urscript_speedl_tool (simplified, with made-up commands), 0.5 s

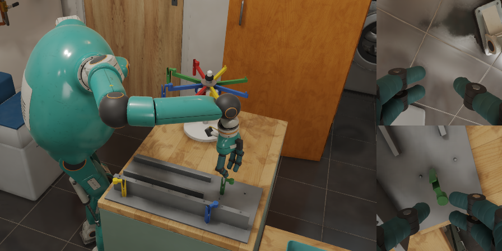R 164 808 907, 12 99 1, 62 -9 78, 20, tips 0 -19 146, 12 18 147, -12 18 146. L -472 1457 1699, -4 100 -9, 8 -8 -99, 30, tips 0 24 146, 12 -23 147, -12 -23 147. Base. Camera 1829, 3 58 81, 100 -5 0

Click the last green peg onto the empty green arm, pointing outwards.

right: speedl(in_tool([-0.006, 0.007, 0.063, 0.02, -0.01, 0.02]), a=5)
right: rq_move(224)
right: set_thumb([0.000, 0.008, 0.000])
right: set_index([0.000, -0.010, 0.000])
right: set_middle([0.000, -0.006, 0.000])
left: speedl(in_tool([0.000, 0.000, 0.000, 0.00, 0.00, 0.00]), a=5)
left: rq_move(193)
left: set_thumb([0.000, 0.000, 0.000])
left: set_index([0.000, 0.000, 0.000])
left: set_middle([0.000, 0.000, 0.000])
set_base([0.000, 0.000, 0.000])
